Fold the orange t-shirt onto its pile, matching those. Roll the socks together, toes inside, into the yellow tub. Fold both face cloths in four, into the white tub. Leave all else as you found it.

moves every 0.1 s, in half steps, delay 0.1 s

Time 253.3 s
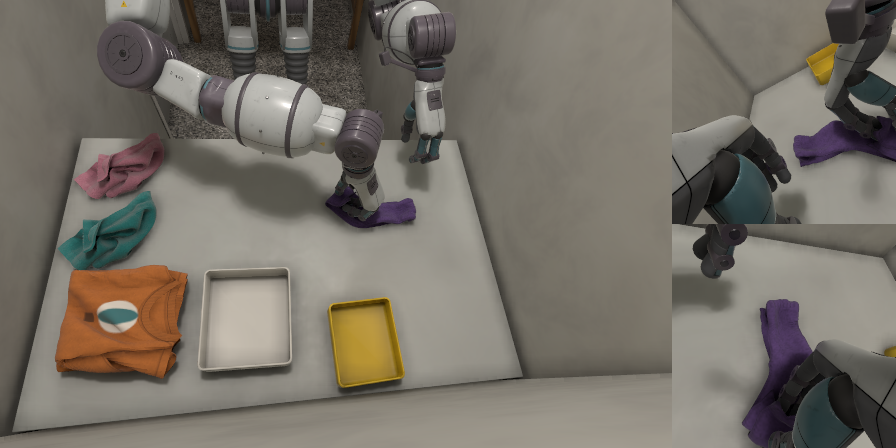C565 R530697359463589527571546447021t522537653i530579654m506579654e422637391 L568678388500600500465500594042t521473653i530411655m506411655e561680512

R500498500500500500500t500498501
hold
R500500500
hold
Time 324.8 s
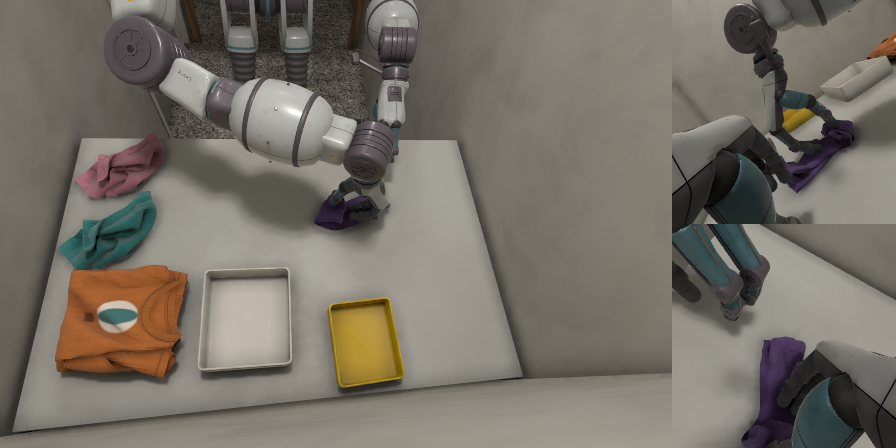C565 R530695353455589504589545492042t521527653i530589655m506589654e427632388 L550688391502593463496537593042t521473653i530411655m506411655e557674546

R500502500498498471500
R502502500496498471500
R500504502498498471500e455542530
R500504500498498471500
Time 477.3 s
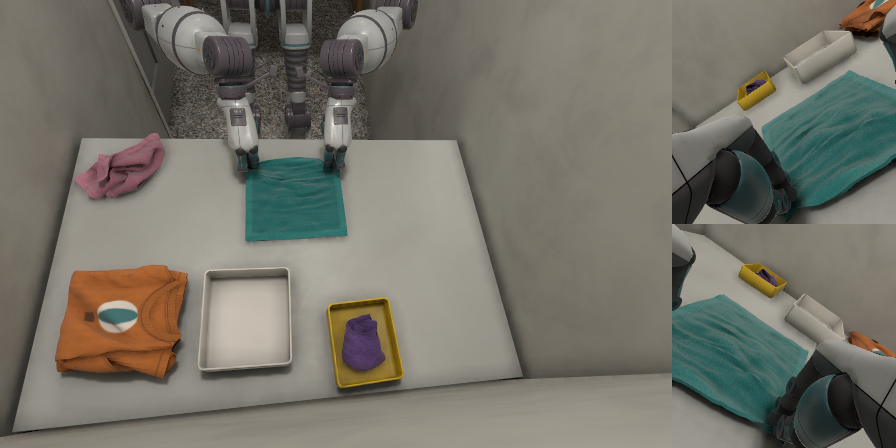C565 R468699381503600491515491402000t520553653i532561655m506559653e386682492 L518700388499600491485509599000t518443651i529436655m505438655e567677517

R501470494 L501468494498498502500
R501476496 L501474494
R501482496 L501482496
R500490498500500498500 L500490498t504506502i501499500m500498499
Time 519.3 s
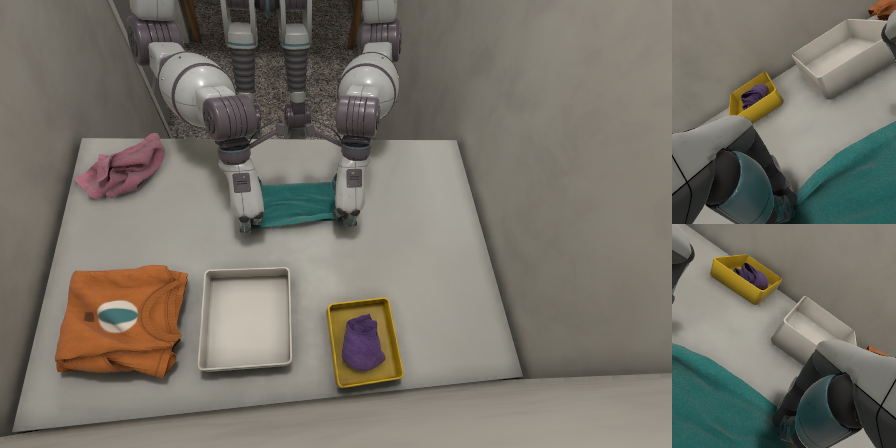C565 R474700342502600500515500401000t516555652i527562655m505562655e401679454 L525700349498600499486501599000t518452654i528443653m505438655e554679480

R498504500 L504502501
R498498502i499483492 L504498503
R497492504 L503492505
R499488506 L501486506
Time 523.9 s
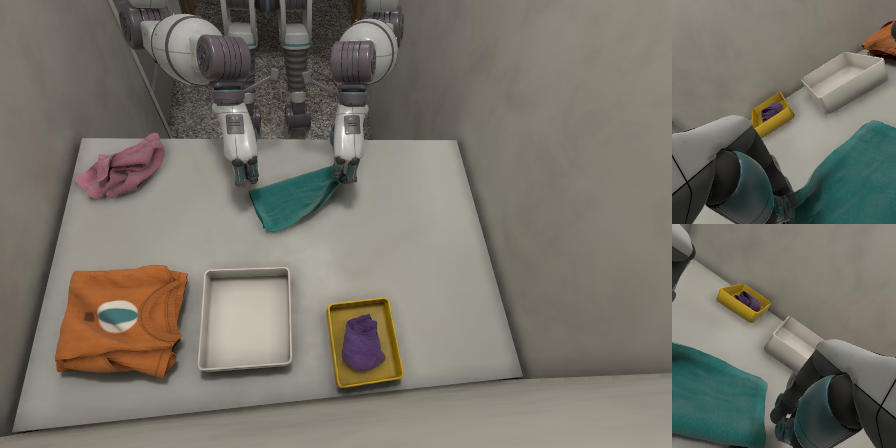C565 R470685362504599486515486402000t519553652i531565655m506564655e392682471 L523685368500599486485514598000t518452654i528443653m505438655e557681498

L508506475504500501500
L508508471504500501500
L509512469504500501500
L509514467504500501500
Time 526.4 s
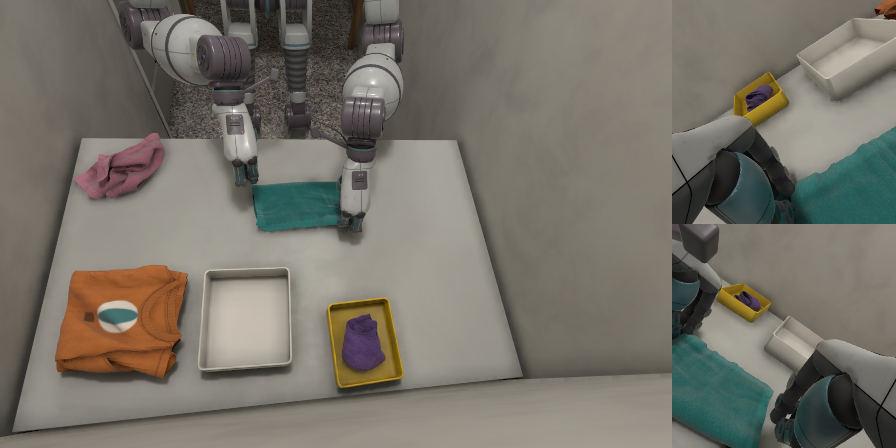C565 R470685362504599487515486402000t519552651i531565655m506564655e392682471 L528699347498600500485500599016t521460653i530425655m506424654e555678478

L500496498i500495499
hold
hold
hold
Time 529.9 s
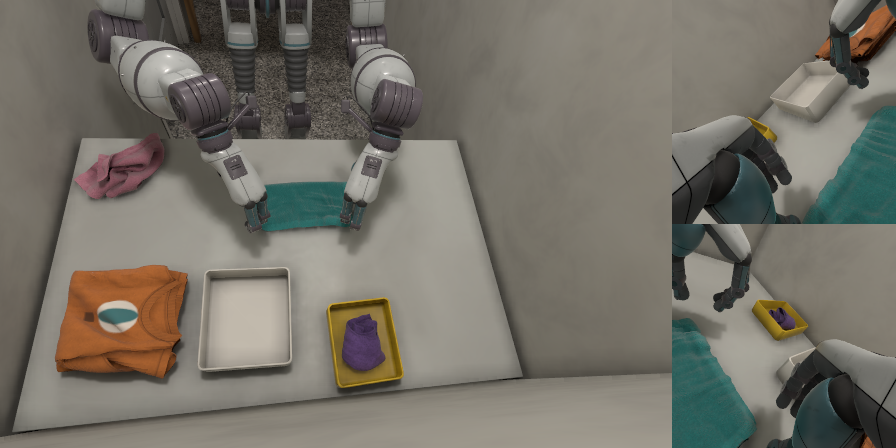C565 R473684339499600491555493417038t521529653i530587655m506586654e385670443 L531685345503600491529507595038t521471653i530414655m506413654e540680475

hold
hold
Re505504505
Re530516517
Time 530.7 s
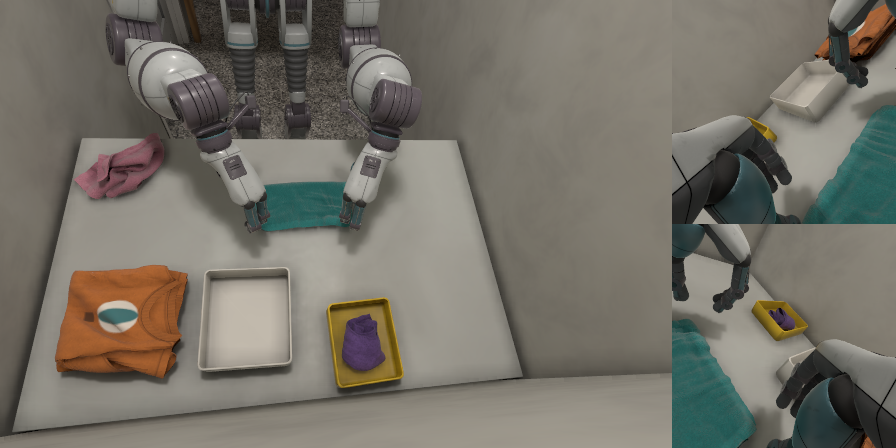C565 R473684339500600491555493417038t521529653i530587655m506586654e394675447 L531685345503600492529507595038t521471653i530414655m506413654e537681474

Re574522531
Re576518530
R502498500e579514528
Re579512528
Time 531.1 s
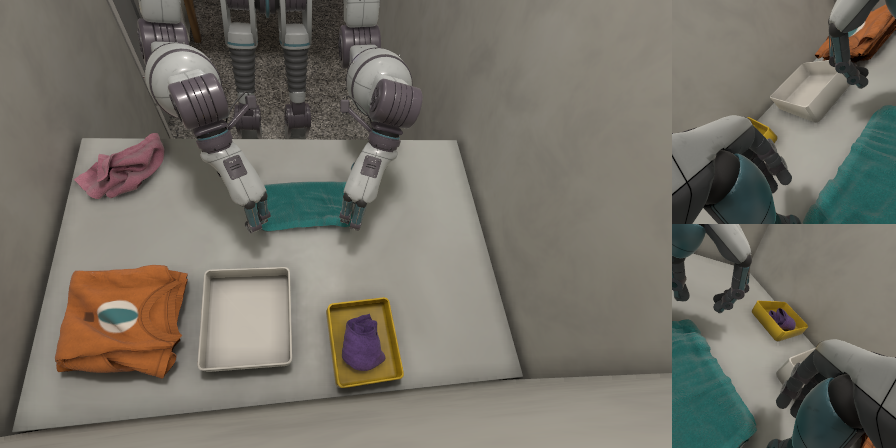C565 R473683339500600491555493417038t521529653i530587655m506586654e409680454 L531685345503600491529507595038t521471653i530414655m506413654e537680474

Re579508526
R500500500500498500500e558504517 L500500500
Re529502508
hold
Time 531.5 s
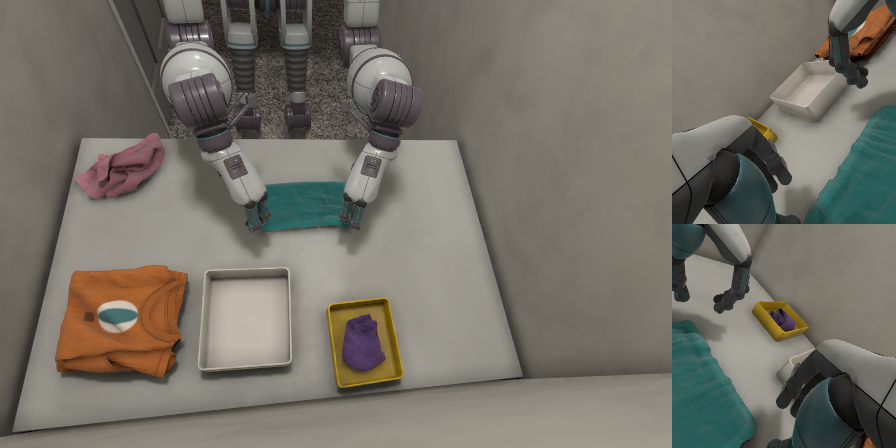C565 R473683339500600491555493417038t521529653i530587655m506586654e424681459 L531685345503600492529507595038t521471653i530414655m506413654e537680474

hold
hold
hold
R504500499500496500500e483498491 L500500500500504500500e516496498
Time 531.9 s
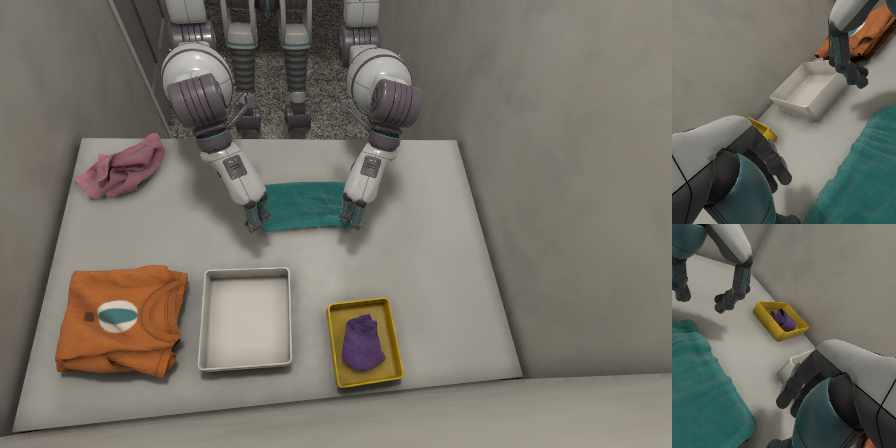C565 R473684339500600491556493417038t521529653i530587655m506586654e425681459 L531685345503600492529507595038t521471653i530414655m506413654e537681474

R506502499500490500500e464496482 L498502498500510500500e539494498
R507504497500484500500e444492471 L498502498502516500500e561488495
R507506495502480500500e431488463 L498504498502520502500e576482493
R509504493502474500500e424480454 L497502495502526502500e582476490
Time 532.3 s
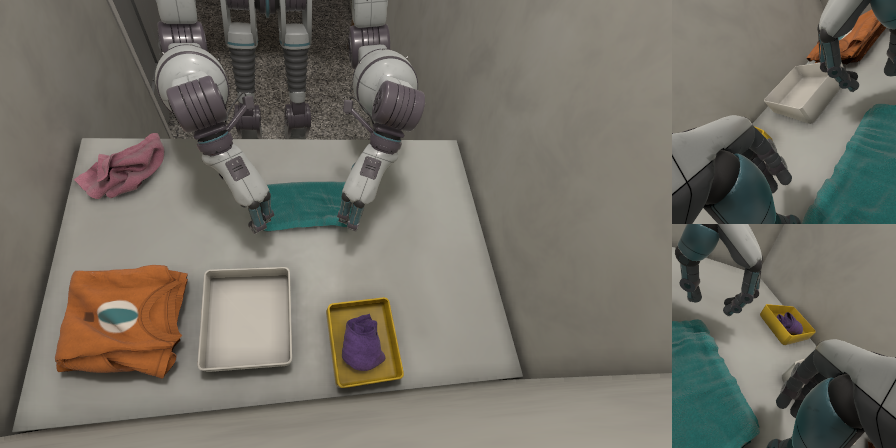C565 R474684339500600491562493422037t521529653i530587655m506586654e418681456 L531685345503600492537506593038t521471653i530414655m506413654e544679474

R511506494502470498500e422476452 L497504495502530502500
R511508494502470498500e429472451 L497504495502530502500
R511508494502470498500e450476456 L492504497502530502500
R511504494502472498500 L494502497502528502500
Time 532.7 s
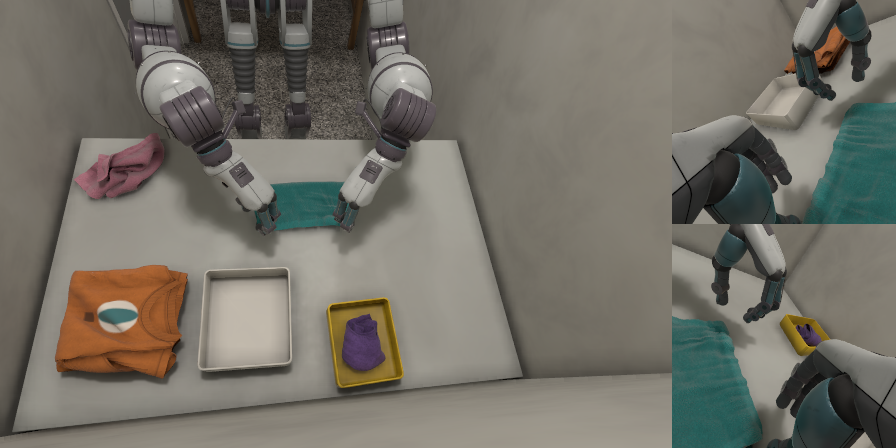C565 R477685338500600493575495434037t521529653i530587655m506586654e403676447 L530686344501600493552506585038t521471653i530414655m506413654e557675471

R511504496502476498500 L496504497502524502500
R509502495502482498500 L498502498502518500500
R507502497502486498500 L498500498500514500500
R502502498500492498500
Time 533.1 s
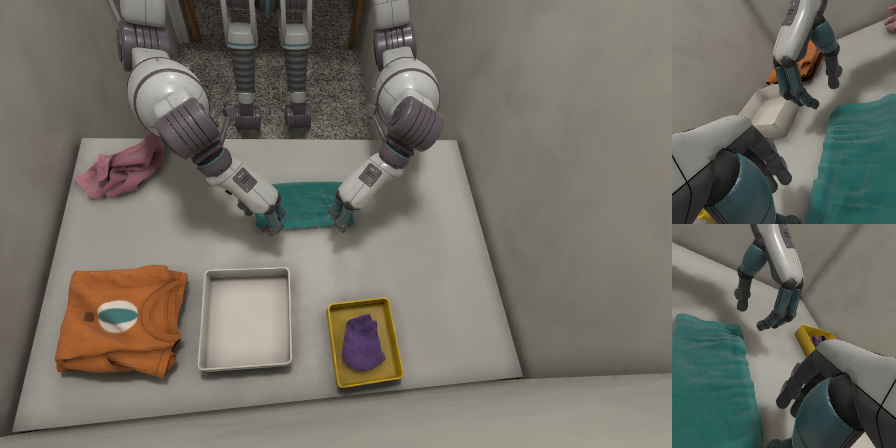C565 R479686337502600494585495448037t521529653i530587655m506586654e400673441 L529686344499600494566505575038t521471653i530414655m506413654e561673468

hold
hold
hold
R504500499502494500500 L496500497502506500500
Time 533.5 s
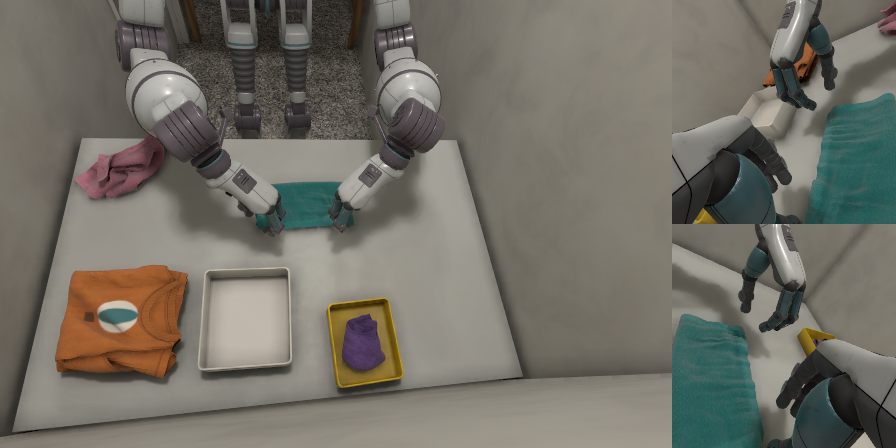C565 R479687337503600494587495451037t521529653i530587655m506586654e399673440 L529687344499600493568505573038t521471653i530414655m506413654e562672467

R508500499502488500500 L494500497502512500500
R510500498502482500500 L495500495502518502500
R512502498502480500500 L494502497502520502500
R512502498502476498500 L492502497502526500500
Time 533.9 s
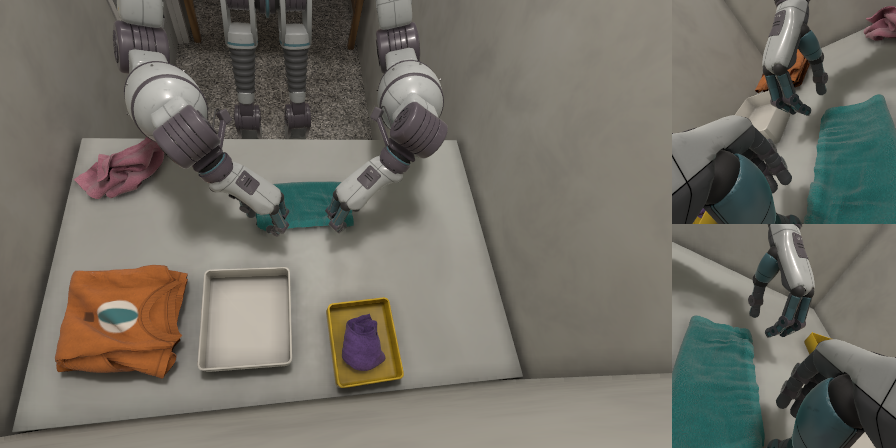C565 R480687337503600495590495457037t521529653i530587655m506586654e399671437 L528687343498600494574505567038t521471653i530414655m506413654e563671465

R512504500502470498500 L492504497502530500500
R510508498502466498500 L493508495502534500500
R511508496504466501500 L495510495504534503500
R507514497504470501500 L495512495504530503500
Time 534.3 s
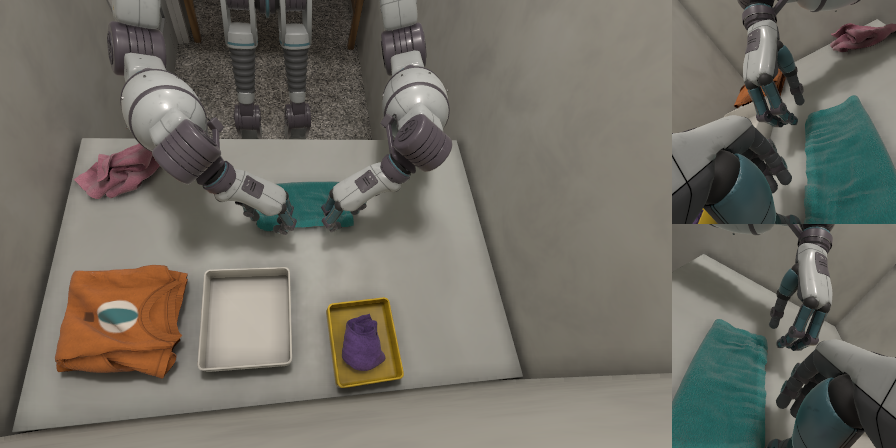C565 R483688336504600497598495479037t521529653i530587655m506586654e399668431 L526688342497600496587504548038t521471653i530414655m506413654e565667459

R504516499502476500500 L498516498504524501500
R500524502502486498500 L500524500502514500500
R498530502 L500530502
R500534502 L498534502
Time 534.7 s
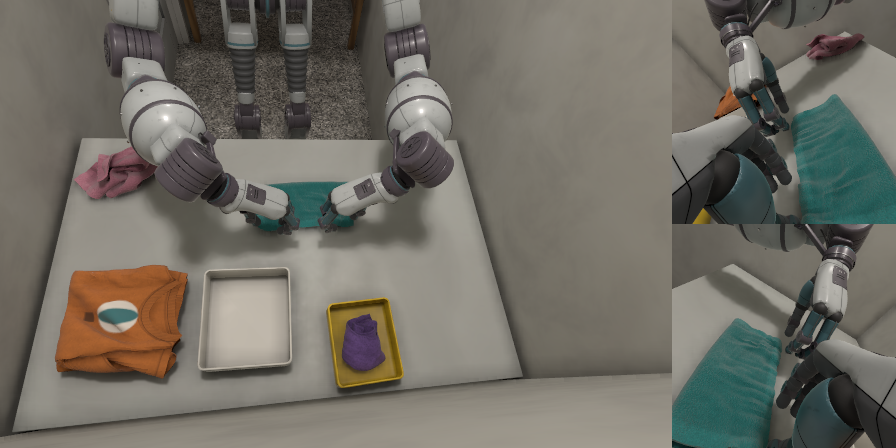C565 R484691336504600499600496493037t521529653i530587655m506586654e400665426 L526691342496600499593504535038t521471653i530414655m506413654e566664454

R500530500 L500530502
R500516498 L500518500
hold
hold
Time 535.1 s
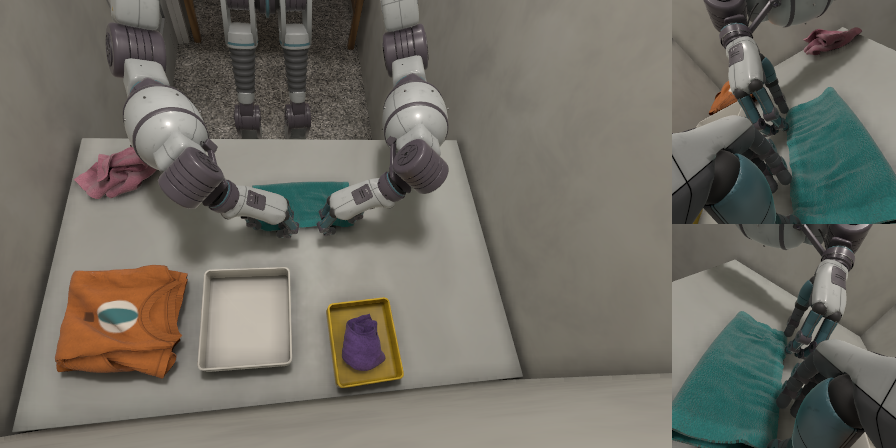C565 R484697336505600500600495494037t521529653i530587655m506586654e400666428 L526697342496600499593504535038t521471653i530414655m506413654e566665456

hold
R502504502 L497504504
R503508505 L497508506
R503510505 L495510505
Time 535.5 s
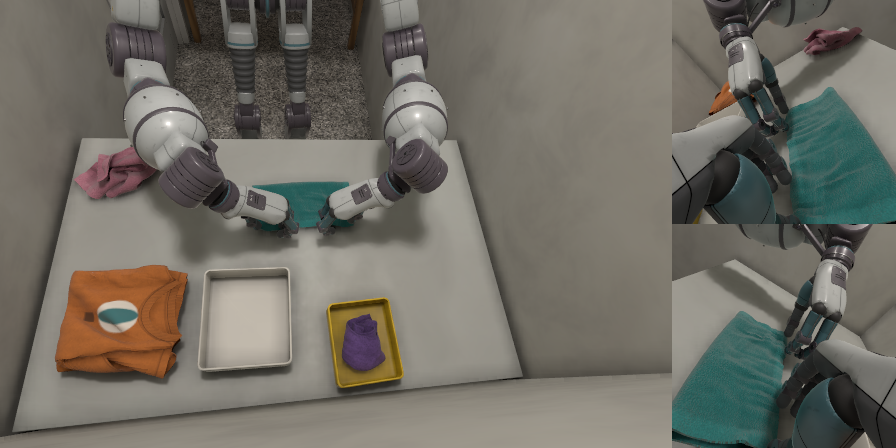C565 R484697336505600500600495494037t521529653i530587655m506586654e400666428 L525697342496600499593504535038t521471653i530414655m506413654e566665456

R503510505 L497508506
L497504504
hold
hold
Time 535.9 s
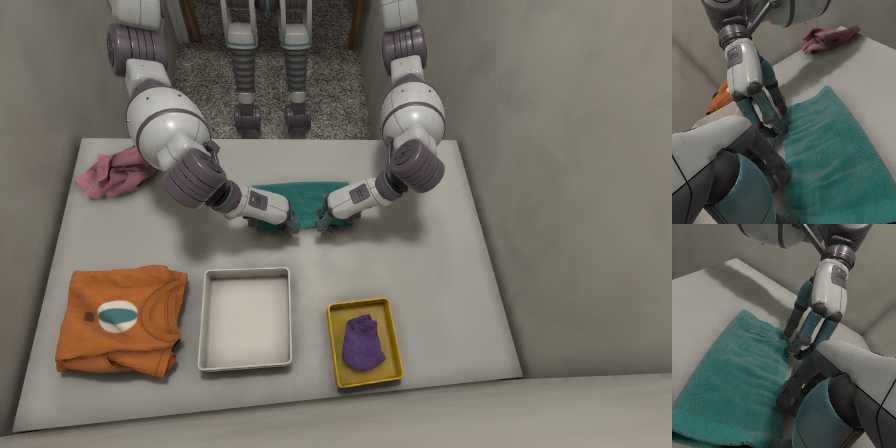C565 R485699337505600500600495494037t521529653i530587655m506586654e400667429 L525699344496600499593504535038t521471653i530414655m506413654e565666457

hold
R500504500 L500506500
R500508500 L500510500
R500512500 L500514500
R500510500 L500512500
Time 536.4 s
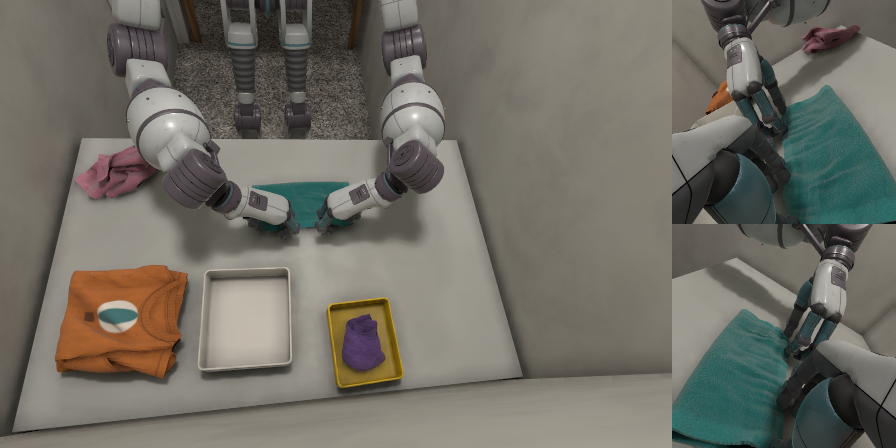C565 R485700337505600500600495494037t521529653i530587655m506586654e400667429 L525700344496600499593504535038t521471653i530414655m506413654e565666457

hold
hold
R500504500
Ri500499499
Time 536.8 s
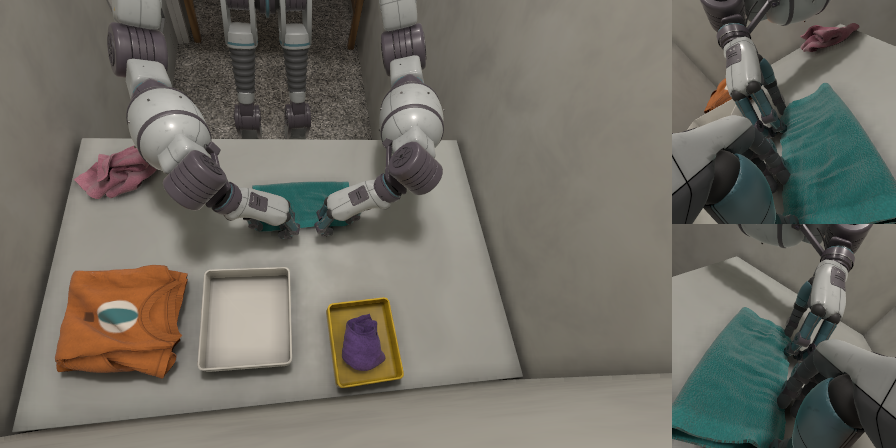C565 R485701337505600500600495494037t521529653i530586654m506586654e400667429 L525701344496600499593504535038t521471653i530414655m506413654e565666458

Rt500501501 Lt501500501
L500504500
L500506500
Lt501500500
hold
Rt501500500
Ri500501501
Rt501503500i500500501m500499501 Lt501498500i500502500m500502500
R502504498t500506499i500496500m500496500 L498506498t500495500i500505500m500505500
R504504499t500506500i500494500m500495500 L496506497
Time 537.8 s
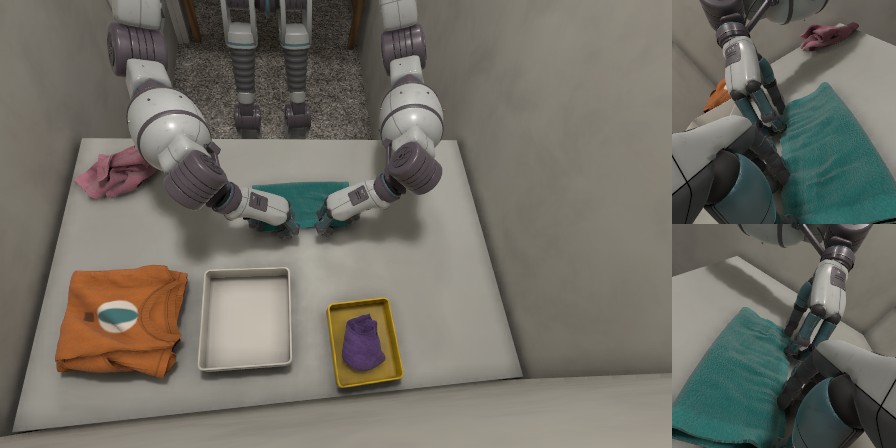C565 R485700337504600500600496494035t521531654i530586655m506586655e400667429 L525701344496600499593504535036t521470653i530415655m506414654e565666458

R506504499t500505500i500494500m500495500 L494506497t500495500i500505500m500505500
R506504499t500504500i500495500m500495500 L492506497t500495500i500505500m500505500
R508504499t500505500i500494500m500495500 L492506497i500505500m500505500
R509504497i500494500m500495500 L494506497t501495500i500506500m500505500
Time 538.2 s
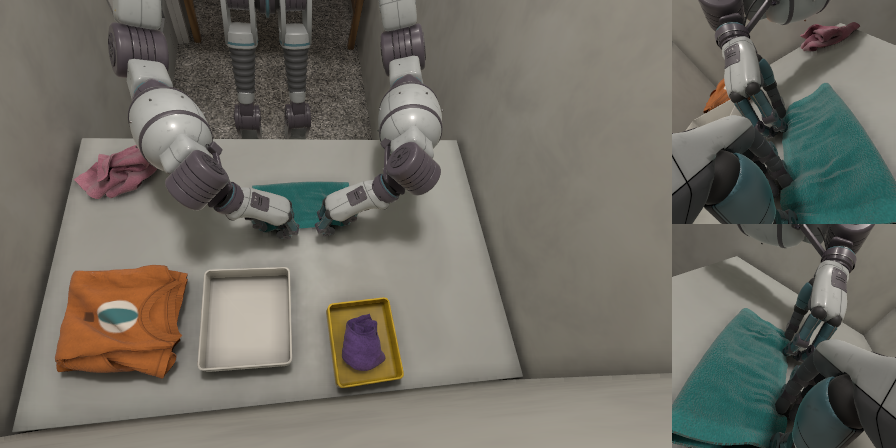C565 R485700337504600500600496494024t521536653i530580655m506580655e401667429 L524701343496600499593504535026t521466653i530420655m506420655e565667457

R507504497t501505500i500494500m500495500 L495506495t501495500i500506500m500505500
R507504497t500505500i500493500m500495500 L495506495t501495500i500506500m500505500
R506504499t500505500i500493500m500495500 L494506497t500495500i500506500m500505500
R506504499t500505500i500493499m500495500 L494506497t500495500i500506500m500505500
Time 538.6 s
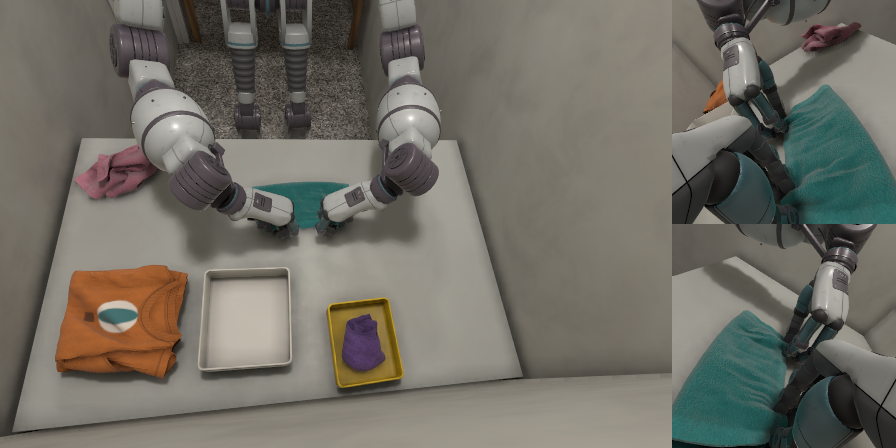C565 R487700337505600500600495494010t521541654i530572655m506573655e402667428 L523701343496600499593504535013t521460653i530428655m506427655e564666457

R504504499t500506500i500492499m500495500 L494506497t500494500i500507500m500505500
R505504497t501506500i500493500m500495500 L494506497t500494500i500508499m500505500
R505504497t501507499i500493499m500495500 L494506497t500493500i500508499m500505500
R504504499t501503499m500494500 L494506497t501498499m500505500
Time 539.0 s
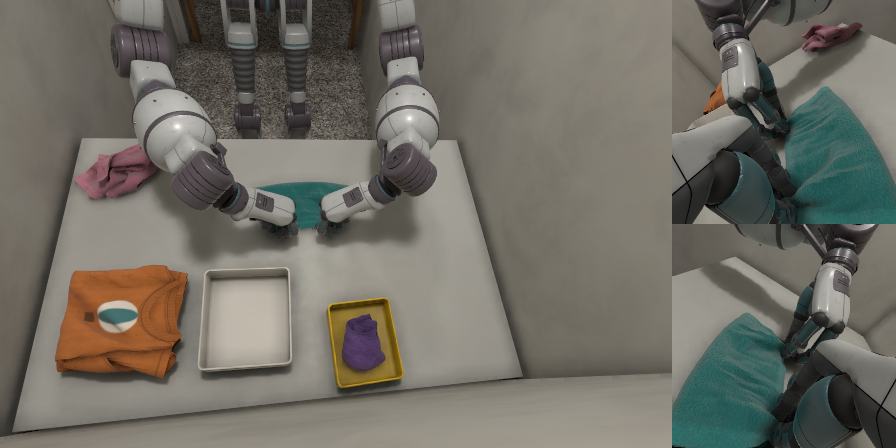C565 R488700337505600500600495494002t521544655i530566656m506566655e402667428 L521701343496600499593504535003t520457654i530433656m506434655e563667456

R504506499t501506499i499496499m500499500 Lt501495499i499504499m500503500
Rt502516495i499490496m500498498 Lt502484495i499511496m500503498
Rt503527491i499483493m500495496 Lt503474491i499517493m500505496
Rt504533487i498478491m501492496 Lt504467488i499522491m500507496
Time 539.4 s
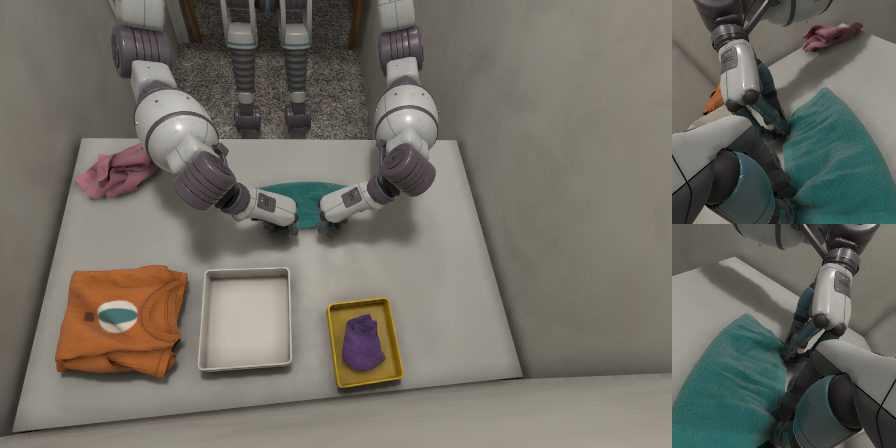C565 R489700337505600500600495494000t521545654i530565656m506563654e403666428 L521701342496600499593504535000t520456654i530435656m506438654e563667456

hold
Lt505470488
Lt507469488i503524490
Ri494481492 Lm501503499
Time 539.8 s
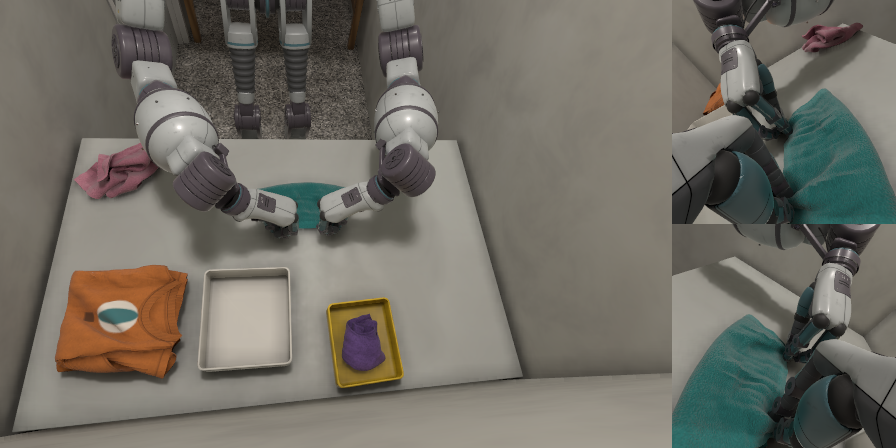C565 R489701337505600500600495494000t520550653i535562655m507559652e403667428 L521701342496600499593504535000t517454654i525434655m506442651e563667456

hold
R498502500 L500506500
Ri499479491
hold
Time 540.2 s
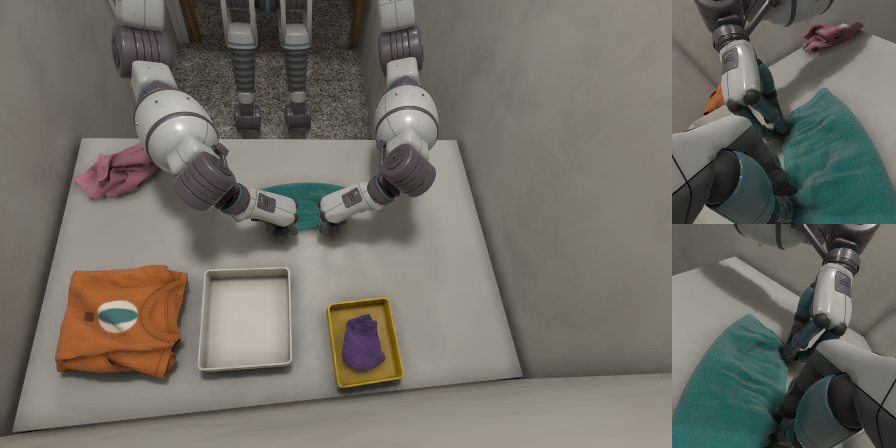C565 R489701337505600500600495494000t517550653i529564655m507561653e403667428 L521701342496600498593504536000t520453654i530434656m507444651e563667456

R500500500 L500502502
R500496500 L500498502
R500488502 L499490504
R499480504e504500501 L499482506
R499476506 L499474506
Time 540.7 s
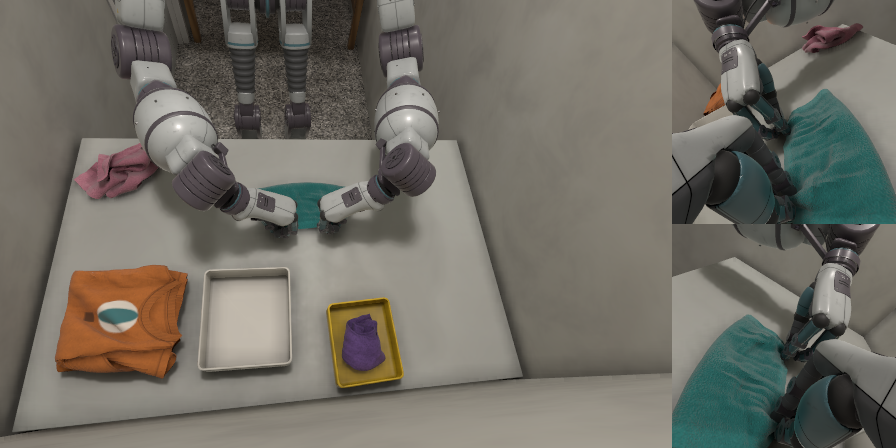C565 R488700337505600500600495494000t518551653i531564655m507561653e403667428 L521700342496600499593504535000t520453654i530434656m507444651e563667456

R501478508 L499474508
R499482508 L499478506
R499486506 L499484504
R500490502 L500488502
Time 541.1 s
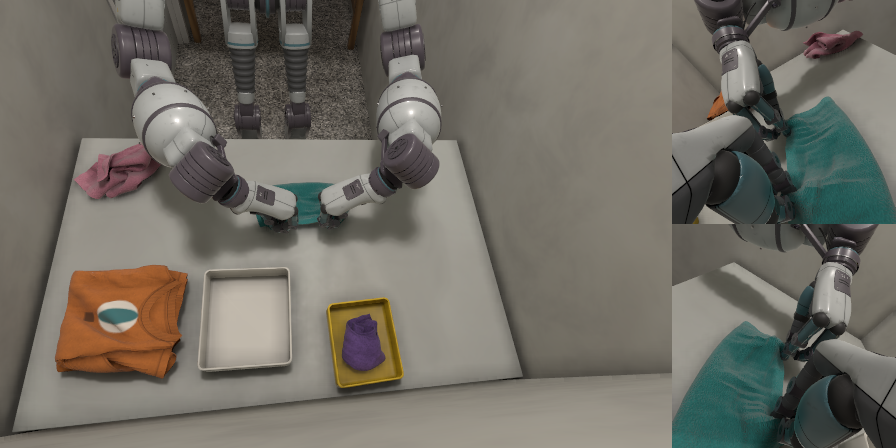C565 R488695338505600500600495493000t518551653i531564655m507561653e402667428 L521695344496600498593504535000t520453654i530434656m507444651e564666457

hold
hold
hold
hold
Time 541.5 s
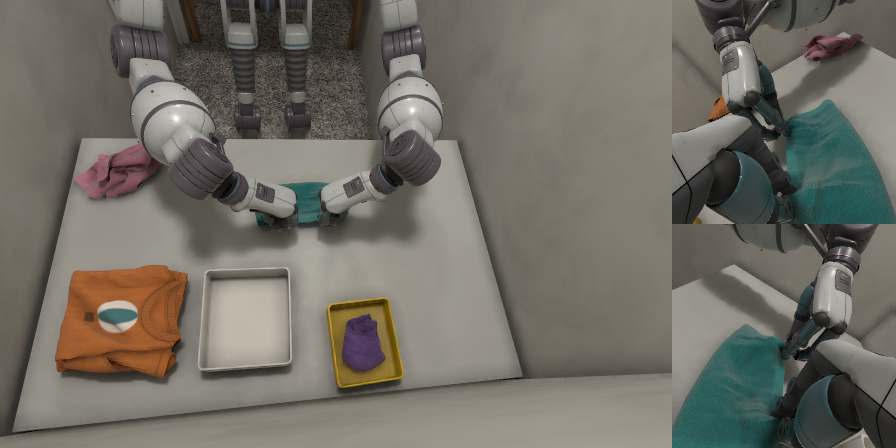C565 R488693339505600500600495494000t518551653i531564655m507561653e402666428 L521693344496600499593505535000t520453654i530434656m507444651e565666456

R499498504 L499498504
R499494508498498502500 L499494506498502500500
R499492510496498501500 L499492510496500497500
R498488512496500501500 L498488512494500497500
R498486516494500499500 L498488516494500497500
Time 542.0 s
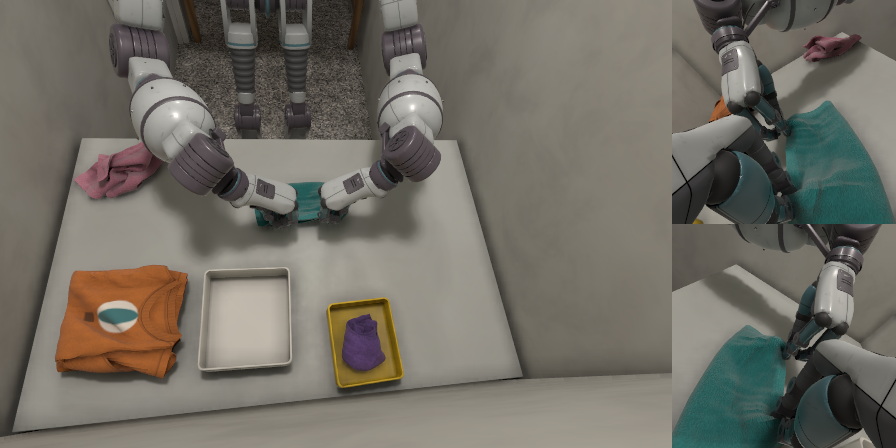C565 R488692340504600498600496494000t518551653i531564655m507561653e401667429 L520692345497600497593504535000t520453654i530434656m507444651e565666457

R499484518494500499500 L497484518494500499500
R499484520494500501500 L497484520494500499500e499510520
R497484518494500501500 L497482518494500497500
R498484516494500501500 L498484516494500497500
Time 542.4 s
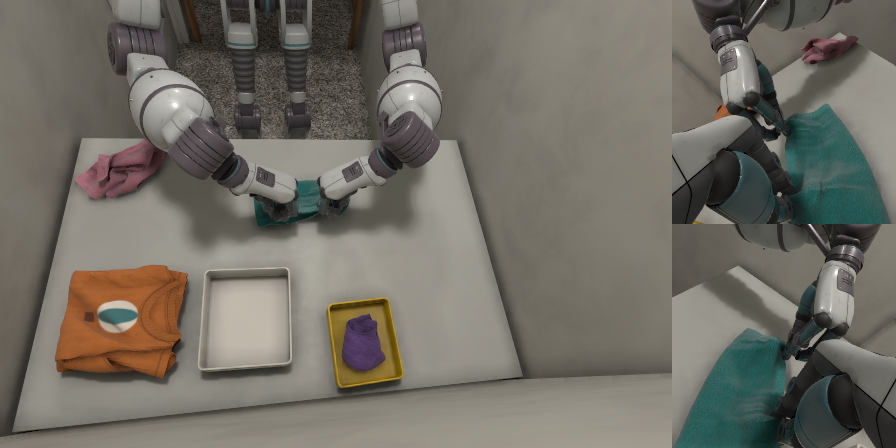C565 R488689343504600493600496494000t518551653i531564655m507561653e399668432 L520688349498600492594505535000t520453654i530434656m507444651e566668461

R498488514496500499500 L498488514
R499490510496500499500 L499492510498500500500
R499492508 L499492506498502500500
L499496504
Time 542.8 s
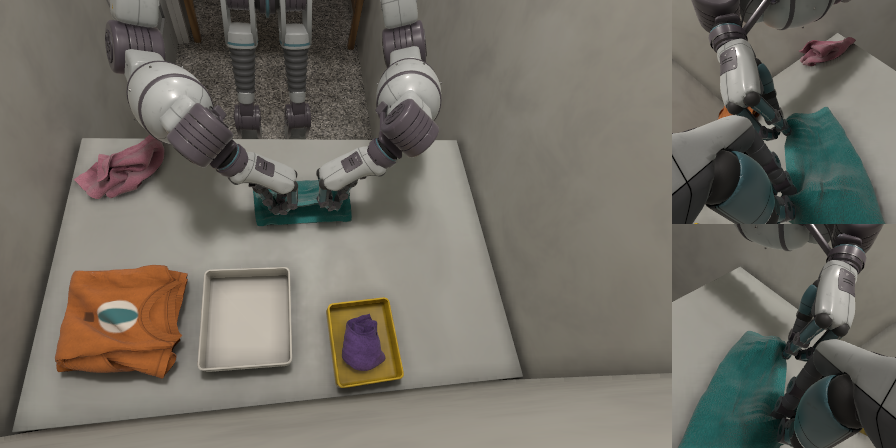C565 R487686346504599490600495494000t518551653i531564655m507561653e397669434 L520686351499599489594505535000t520453654i530434656m507444651e567669464

hold
hold
hold
R499496504498500500500 L499496504498500500500
R499492508496500501500 L499492510496500497500
